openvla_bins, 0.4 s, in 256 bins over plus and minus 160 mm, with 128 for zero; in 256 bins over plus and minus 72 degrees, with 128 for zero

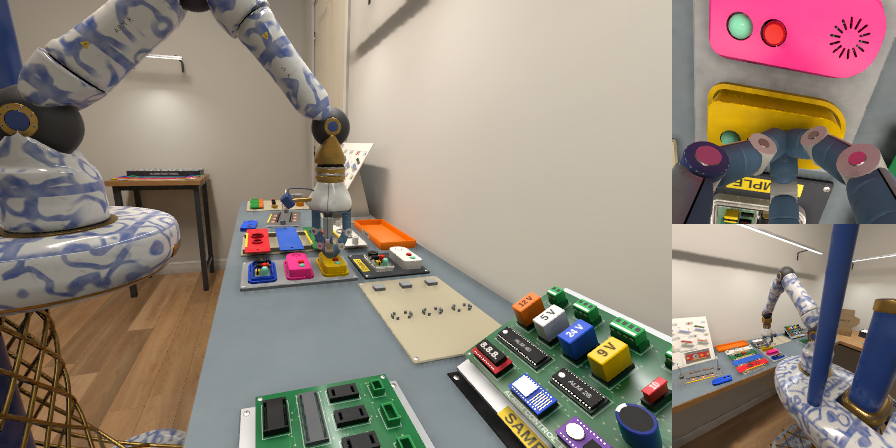R -13 57 649, -1 97 26, 9 -25 96, 0, tips 0 -5 146, 4 4 146, -6 3 146. Base. Camera 265, 2 -97 -26

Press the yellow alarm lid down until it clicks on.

128 112 123 128 128 128 95 128 128 128 128 128 129 128 128 128 128 128 128
